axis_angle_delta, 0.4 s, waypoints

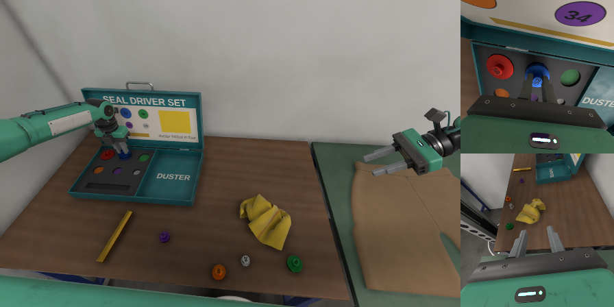R 516 -352 260, -8 82 -57, 100 9 0, 40. L 678 520 66, 0 0 -100, 1 -100 0, 18. Base. Head 5 47. Camera 134 7 682, 68 6 -74, 9 -100 0

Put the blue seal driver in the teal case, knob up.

right position: 0.0 0.0 0.0
left position: -0.1 0.1 -1.7; rotation: 0.27 -0.31 -0.91 0.5; gripper: 0.0
base: 0.0 0.0 0.0
head: 0.1 0.0
